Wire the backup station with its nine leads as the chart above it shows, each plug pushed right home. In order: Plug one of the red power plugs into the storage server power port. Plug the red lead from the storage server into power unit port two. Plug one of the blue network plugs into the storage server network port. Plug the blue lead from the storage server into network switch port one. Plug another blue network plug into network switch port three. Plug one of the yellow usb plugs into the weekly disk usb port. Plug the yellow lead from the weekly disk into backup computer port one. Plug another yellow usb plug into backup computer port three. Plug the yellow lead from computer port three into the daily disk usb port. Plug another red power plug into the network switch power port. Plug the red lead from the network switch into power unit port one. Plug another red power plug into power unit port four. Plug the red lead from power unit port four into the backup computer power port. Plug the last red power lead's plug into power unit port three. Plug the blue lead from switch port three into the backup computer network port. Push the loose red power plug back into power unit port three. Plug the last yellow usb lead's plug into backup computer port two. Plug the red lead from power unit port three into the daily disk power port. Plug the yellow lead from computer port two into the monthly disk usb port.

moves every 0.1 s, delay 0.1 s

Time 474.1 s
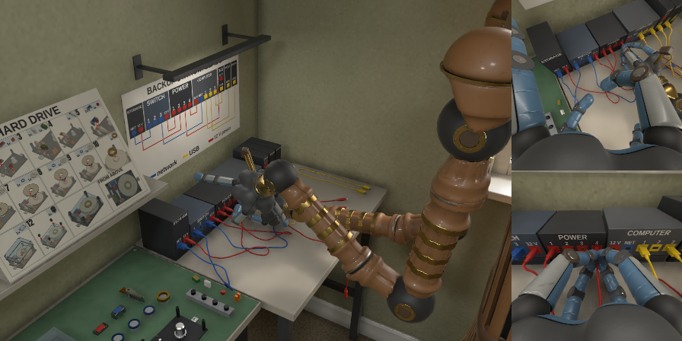C530 R485744619419519555551569551000t500491679i510501679m499510680r490501679e627702527 L484702555463567565538447576025t500522663i644500659m499478663r354500658e585711464

hold
hold
hold
hold
hold
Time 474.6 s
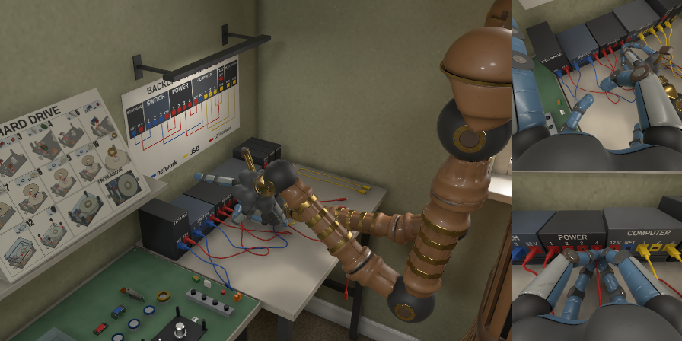C530 R485744619419519555551569551000t500491679i510501679m499510680r490501679e627702527 L484702555463567565538447576025t500522663i644500659m499478663r354500658e585711464

hold
hold
hold
hold
hold
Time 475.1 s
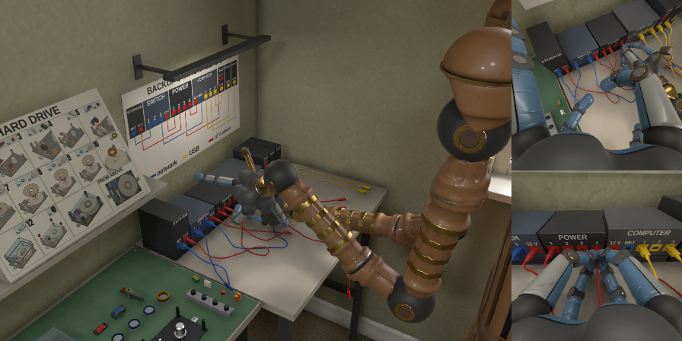C530 R485744619419519555551569551000t500491679i510501679m499510680r490501679e627702527 L484702555463567565538447576025t500522663i644500659m499478663r354500658e585711464

hold
hold
hold
hold
hold
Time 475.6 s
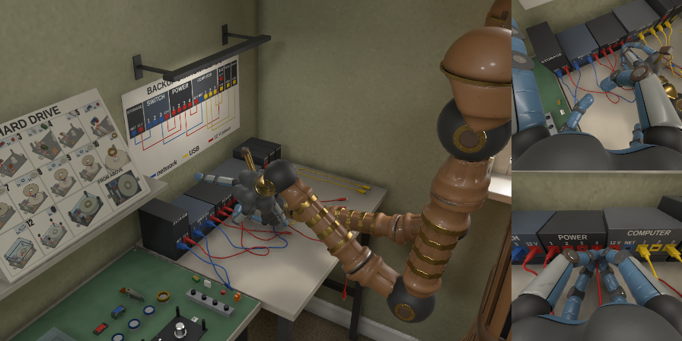C530 R485744619419519555551569551000t500491679i510501679m499510680r490501679e627702527 L484702555463567565538447576025t500522663i644500659m499478663r354500658e585711464

hold
hold
hold
hold
hold
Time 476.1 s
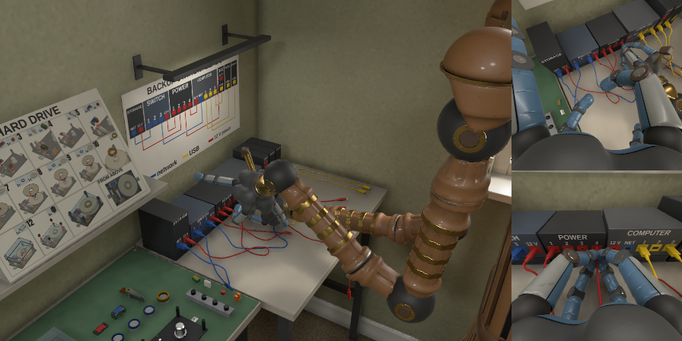C530 R485744619419519555551569551000t500491679i510501679m499510680r490501679e627702527 L484702555463567565538447576025t500522663i644500659m499478663r354500658e585711464

hold
hold
hold
hold
hold
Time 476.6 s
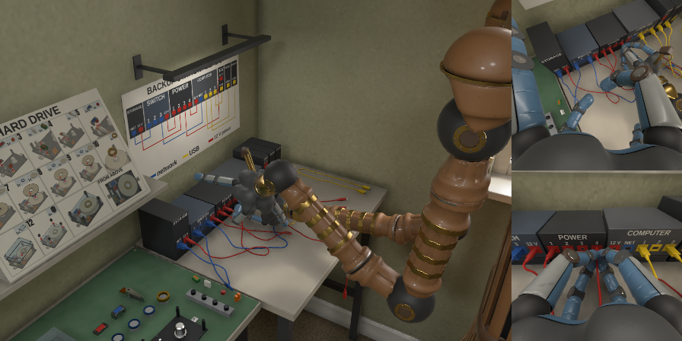C530 R485744619419519555551569551000t500491679i510501679m499510680r490501679e627702527 L484702555463567565538447576025t500522663i644500659m499478663r354500658e585711464

hold
hold
hold
hold
hold
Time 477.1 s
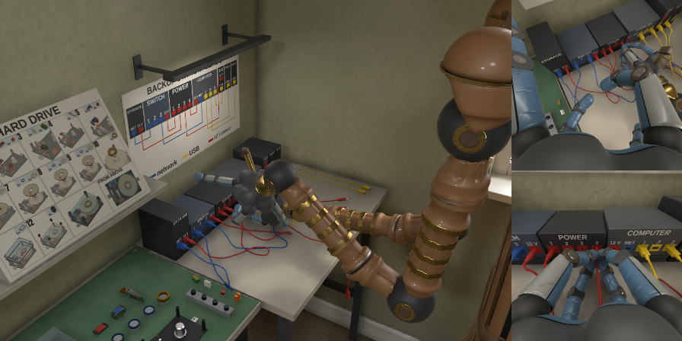C530 R485744619419519555551569551000t500491679i510501679m499510680r490501679e627702527 L484702555463567565538447576025t500522663i644500659m499478663r354500658e585711464

hold
hold
hold
hold
hold
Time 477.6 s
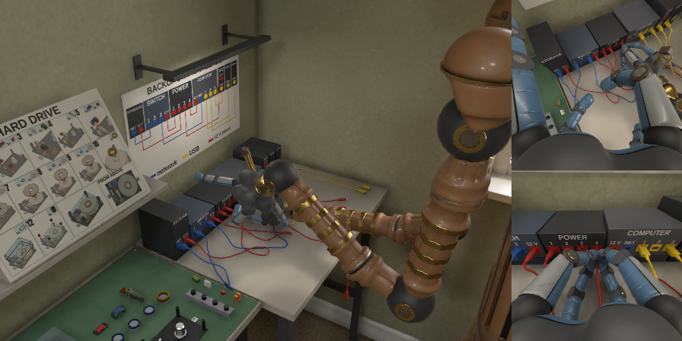C530 R485744619419519555551569551000t500491679i510501679m499510680r490501679e627702527 L484702555463567565538447576025t500522663i644500659m499478663r354500658e585711464

hold
hold
hold
hold
hold
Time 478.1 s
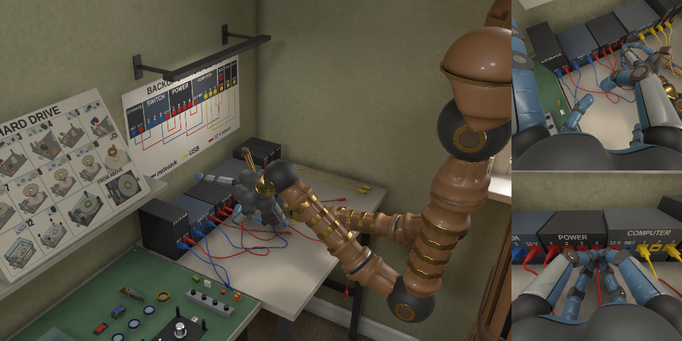C530 R485744619419519555551569551000t500491679i510501679m499510680r490501679e627702527 L484702555463567565538447576025t500522663i644500659m499478663r354500658e585711464

hold
R501499500
hold
hold
hold
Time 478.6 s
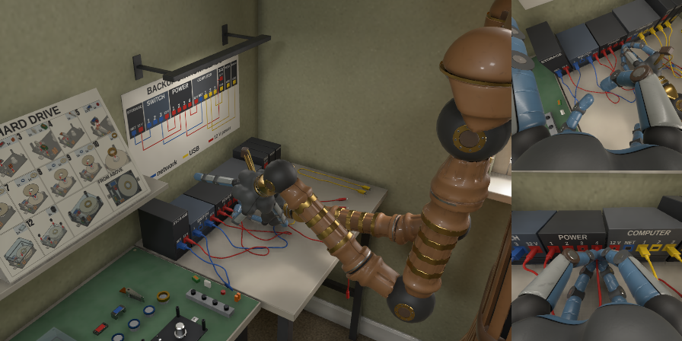C530 R485744619419519555551569551000t500491679i510501679m499510680r490501679e628702527 L484702555463567565538447576025t500522663i644500659m499478663r354500658e585711464

R501499500
hold
hold
hold
hold
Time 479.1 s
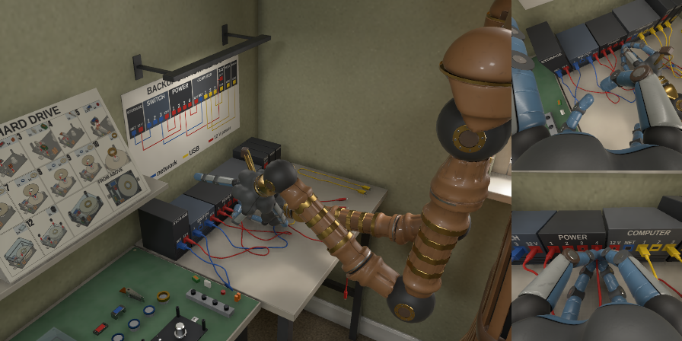C530 R485744619419519555551569551000t500491679i510501679m499510680r490501679e628702527 L484702555463567565538447576025t500522663i644500659m499478663r354500658e585711464

hold
hold
hold
Ri473499481
Rt500515490i477499484m501475483r523499484
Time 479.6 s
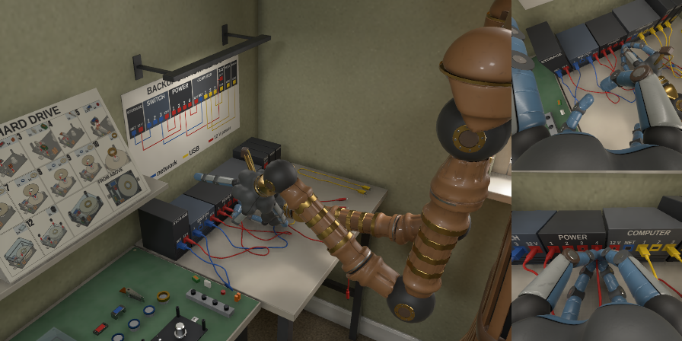C530 R485744619419519555551569551000t500491679i510501679m499510680r490501679e628702527 L484702555463567565538447576025t500522663i644500659m499478663r354500658e585711464

Rt500504495i491499492m501490491r509499492
Rt500492500i506499499m501506498r494499499
Rt500489500i511499500m501510499r490499500
Rt500489501i512499501m500512500r489499501
Rt500494501m500509501
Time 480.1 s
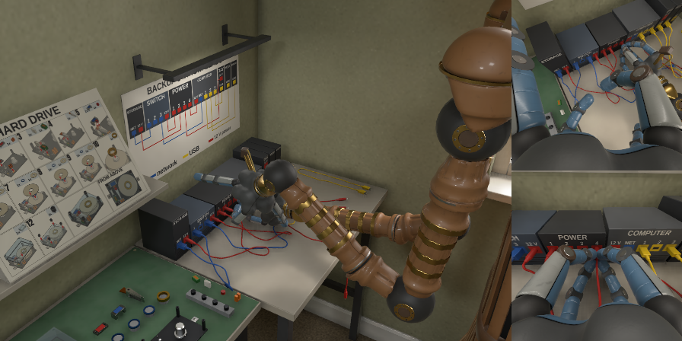C530 R485744619419519555551569551014t500482678i516500678m500516678r484500678e628702527 L484702555463567565538447576025t500522663i644500659m499478663r354500658e585711464

Ri503500501m500503501r497500501
Rt500501500
Rt500501500
hold
R503498500
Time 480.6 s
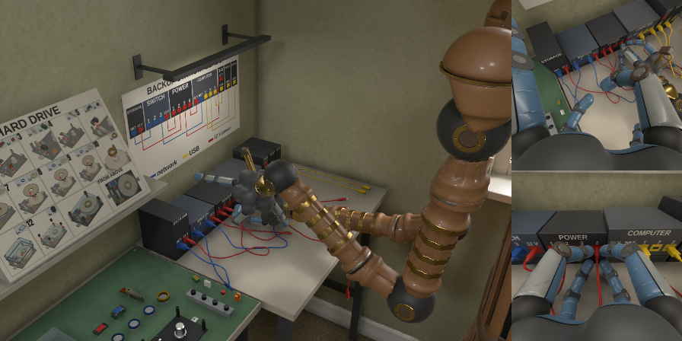C530 R485744619419519555551569551022t500479679i521500679m500521679r479500679e627702527 L484702555463567565538447576025t500522663i644500659m499478663r354500658e585711464

R504497499 Li502500498
R507493497 L504499501498502502500t500495500m501505500
R511489494t500499500m500501500 L508499502496506504500
R515483492t500494500i506500500m500506500r494500500 L515499503492512508500t500498500i502500498m500502500
R519478492t500490500i510500500m500510500r490500500 L522498505488518512500t500497498i501500499m500505497r502500502
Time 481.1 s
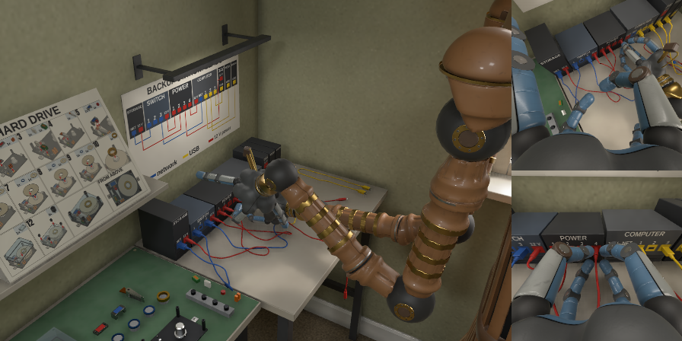C530 R489740617419519555551569552023t500479679i521500679m500521679r479500679e629699519 L486702555465568564545453576017t500518663i644500660m500481663r354500658e585711464

R521475498499500499500t500491500 L527498508484523516500t500499500i502500498m499500500r499500500
R523473508498500498500 L532499510481528519500t500497498i502500498m500504498r501500501
R525474523498500497500 L534499510480532519500t500496498i498500501m500505497r506500505
R526476537497500495500 L534499510481533518500t500501501i504500496m500500501r500500499
R526478547496499494500 L534501511482534517500i505500496r495500496
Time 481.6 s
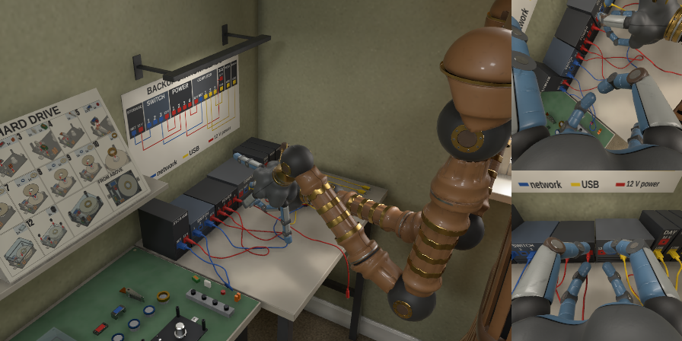C530 R501727622419524554553568550042t500469679i531500679m500531679r469500679e620688504 L503702559471577556588498548009t500514661i640500663m500486660r360500663e585711466

R527480552495499494500 L534505510482534516500r495500496
R528481554495499494500e472502529 L535511510483535515500r495500496
R527482553495499494500e487514540 L536517510484536515500r496500496
R526486550496499494500e501523547 L535521510485537514500r497500497
R523490544496499495500e516530552 L535524510485537513500
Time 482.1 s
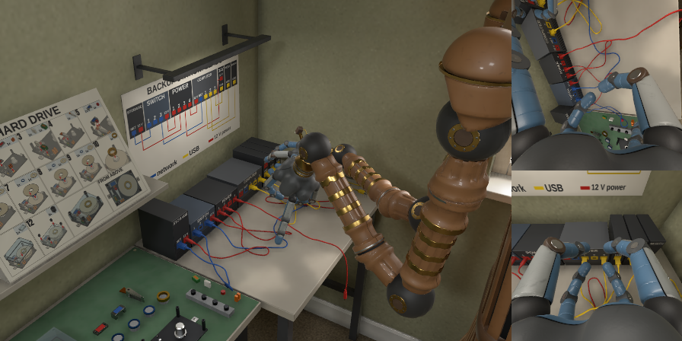C530 R515717651422538549561565545042t500469679i531500679m500531679r469500679e609692521 L522708564481587546592533477014t500517663i646500658m500483662r356500660e588711467

R518494533497499496500e525529547 L534526510486538512500r496500496
R512498522e527522537 L534528509487539511500
R507499511500500499500e520514523 L534528508488539510500
Re509506510 L535528508489539509500
L534528508490539507500
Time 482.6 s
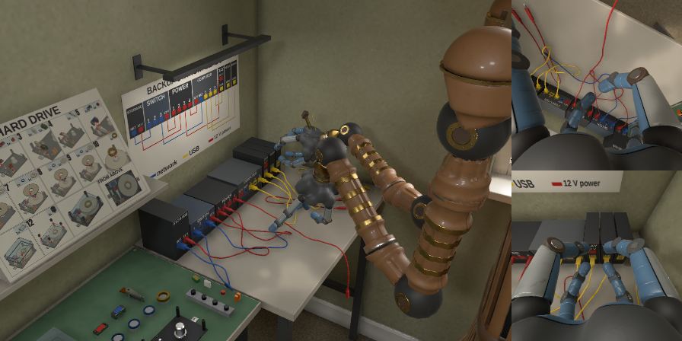C530 R522716664424545547564563543042t500469679i531500679m500531679r469500679e619702538 L541724570490594534540535415014t500517663i646500657m500483662r357500660e591711467

R500499499 L534528509491540506500
L531526508492538505500
L527522507494533504500
L521516505496525503500
L515511503497517502500
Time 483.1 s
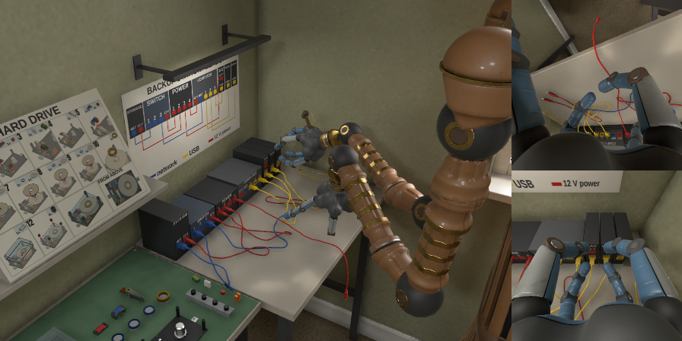C530 R522716664424545547564563543042t500469679i531500679m500531679r469500679e620702538 L558739574500598522471521407014t500517663i646500657m500483662r357500660e591711468

L508506501499509501500
L503501500500503500500
hold
hold
hold
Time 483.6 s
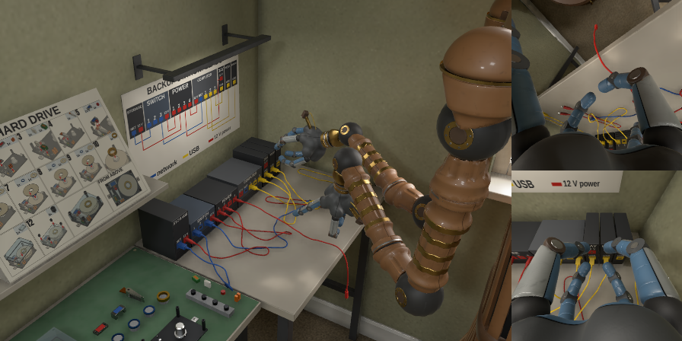C530 R522716664424545547564563543042t500469679i531500679m500531679r469500679e620702538 L561741575501598520459519411014t500517663i646500657m500483662r357500660e591711469

hold
L500499499
R500499498 L499499498
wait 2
L500500499m500499501
R502499499e504502504 L500503498498501500500t500501500
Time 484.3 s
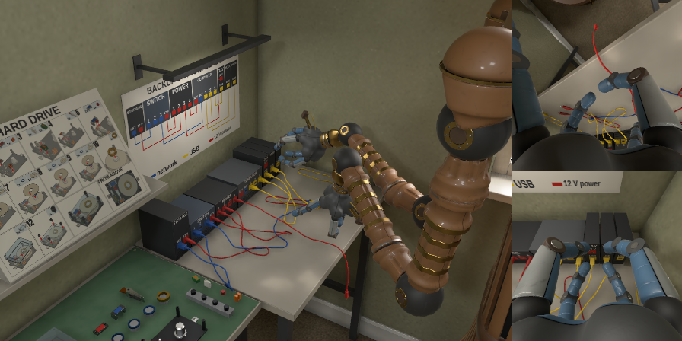C530 R522716664424545547564563543042t500469679i531500679m500531679r469500679e619702538 L561741574501598520459519411014t500517663i646500657m500483662r357500660e591711469

Re509505506 L500507496495501501500
R502498499e510505507 L499512493492502501500m500499500
R502498498e509504506 L499517491490503501500
Re506503504 L499521491490504501500
L499522493492503501500
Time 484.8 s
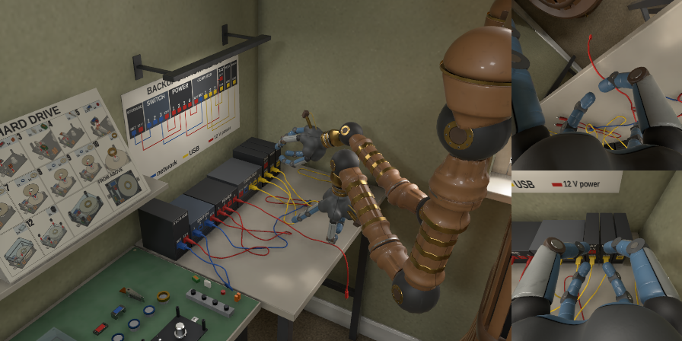C530 R523715664424545547564563543042t500469679i531500679m500531679r469500679e624704540 L560748571500600507455506411016t500518663i646500657m500482663r357500660e589710471

L500518495495502500500
L500514497497501500500
L500509498
L501505499
L501502499
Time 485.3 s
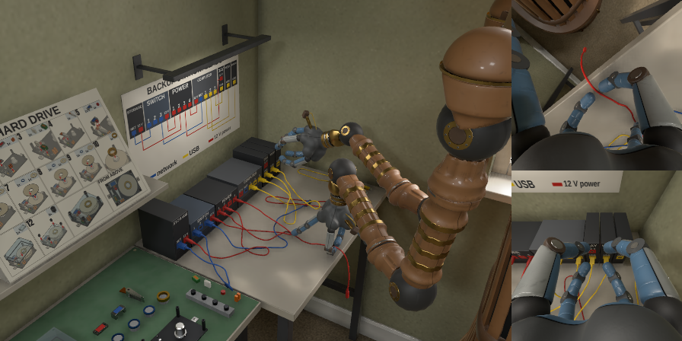C530 R523715664424545547564563543042t500469679i531500679m500531679r469500679e624704540 L559757569500600499453500412016t500518663i646500657m500482663r357500660e589710472

Lr495500495
hold
Lt500497500m500503500r497500497
Lt500495500m500505500r498500498
Lt500495500m500505500
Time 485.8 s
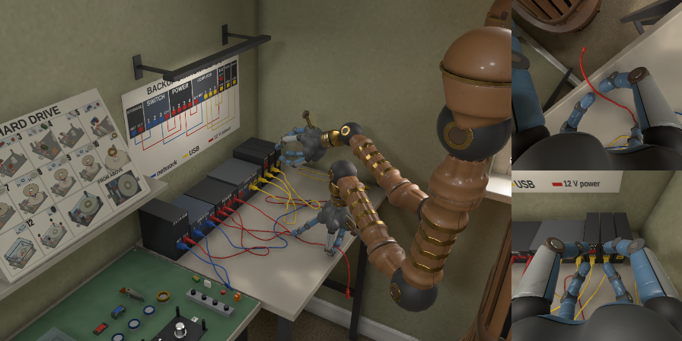C530 R523715664424545547564563543042t500469679i531500679m500531679r469500679e624704540 L559757569500600500453500412014t500517663i646500657m500483663r356500659e589710472

Lt500495500m500505500
Lt500495500m500506500r498500498
Lt500495500
Lt500495500m500506500
Lt500494499m500507500
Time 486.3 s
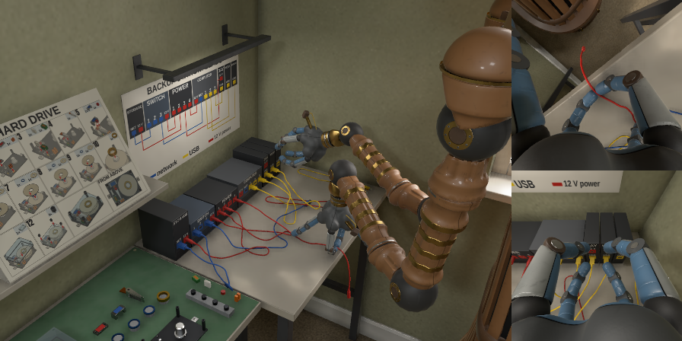C530 R523715664424545547564563543042t500469679i531500679m500531679r469500679e624704540 L559757569500600500453500412001t500510664i646500657m500490664r356500659e589710472

Lt500498498m500503498
Lt500492493i497500502m500512490r500500499
Lt500485488i494500506m500521482r503500503
Lt500482485i492500506m500526477r507500506
Li492500506r509500507
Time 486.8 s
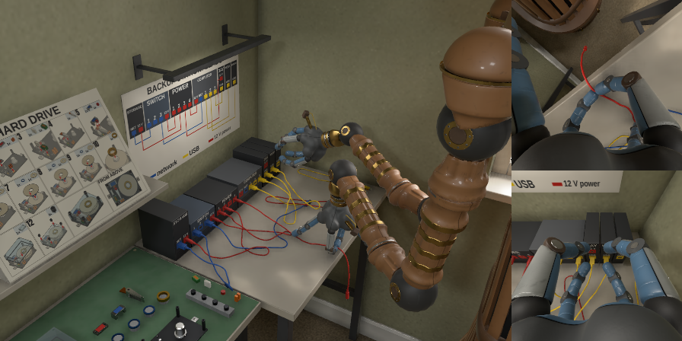C530 R523715664424545547564563543042t500469679i531500679m500531679r469500679e624704540 L559757569500600500453500412000t500508663i642500661m500491664r358500661e589710472

L501500499i492500506r510500508
Li492500506r510500508
Li492500505
Li492500505r510501507
Li492500505
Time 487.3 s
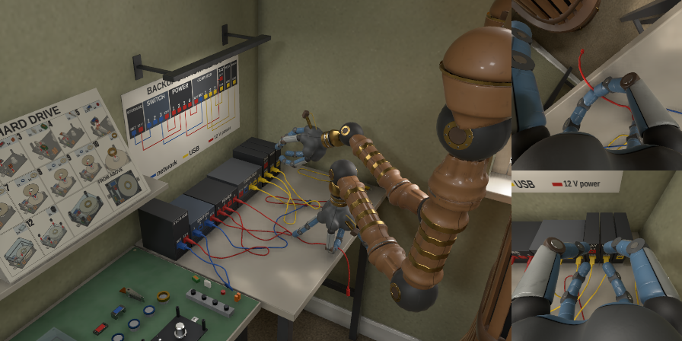C530 R523715664424545547564563543042t500469679i531500679m500531679r469500679e624704540 L559757569499600500453500412000t500506662i630500669m501493663r362499664e589710472

L502500499i492500505
L502497499500500499500i491500505
L501493499500500500500
L499486500501500502500i495500502r504500503
L497479502502500503500i496500501
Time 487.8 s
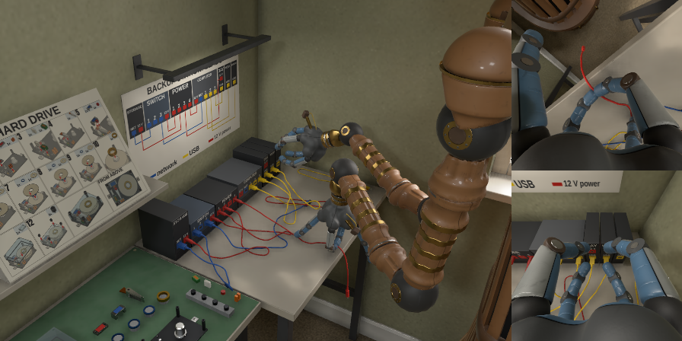C530 R523715664424545547564563543042t500469679i531500679m500531679r469500679e624704540 L559754569497600501453500412000t500506662i619500676m501493663r373500672e589710471

L494473504503500505500i497500501
L491468506504500507500
L489466508505500507500
L486465510505500507500
L484465511504500507500
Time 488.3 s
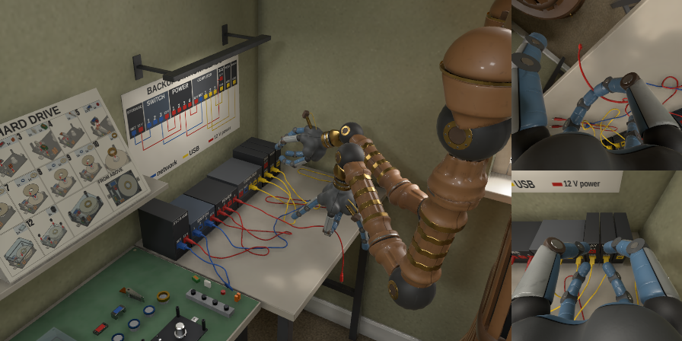C530 R523715664424545547564563543042t500469679i531500679m500531679r469500679e624704540 L554738573486599509453502412000t500506662i615500677m501493663r372500672e587710475

L483464512504500507500
L482466512504500507500
L480469513504500507500
L478473514503500506500
L477477515502500504500
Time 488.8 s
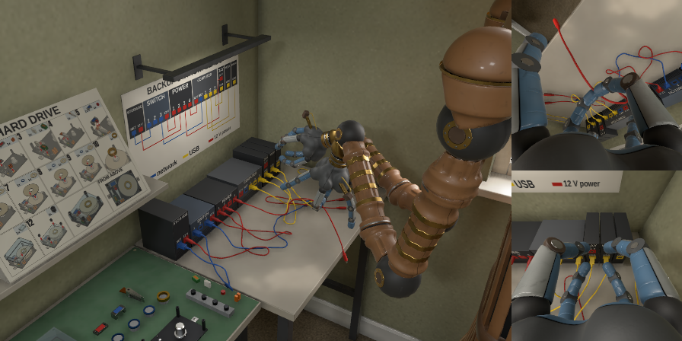C530 R523715664424545547564563543042t500469679i531500679m500531679r469500679e624704540 L542719581473595517452502412000t500506662i615500677m501493663r372500672e579707484

L477482513502500503500
L477486510502500502500
L478493502
L479501492
L481510481500500499500
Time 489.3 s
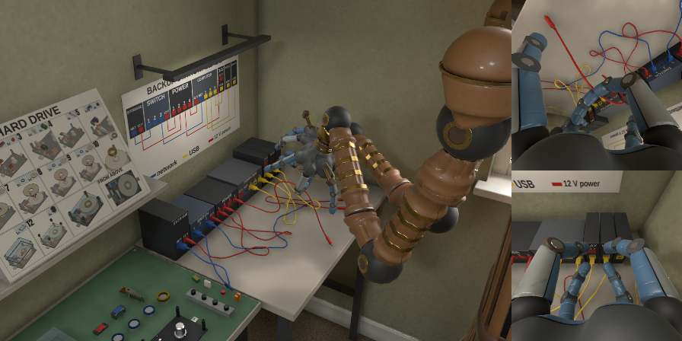C530 R523715664424545547564563543042t500469679i531500679m500531679r469500679e624704540 L529712586470594519452502412000t500506662i615500677m501493663r372500672e572705488

L484518474499500497500
L487525471497500496500
L488528470496500495500
L489530470496500494500
L489530470496499494500
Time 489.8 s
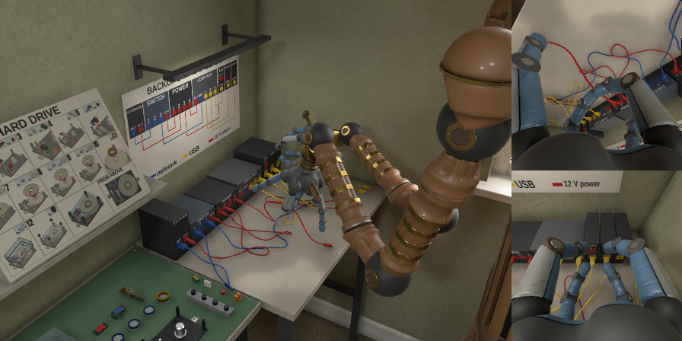C530 R523715664424545547564563543042t500469679i531500679m500531679r469500679e624704540 L521725571477596514452502412000t500506662i615500677m501493663r372500672e577708478

L489530470496499494500
L490530471496500493500
L490529472496500493500
L490526473496500494500
L491524475496500495500
